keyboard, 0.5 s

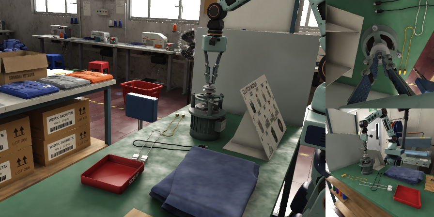R 223 251 1237, 0 100 0, -100 0 -3, 12. Base. Camera 520, 1 31 95, 100 -5 0

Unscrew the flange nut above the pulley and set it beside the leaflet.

> d5 r14 w5 e1 x12
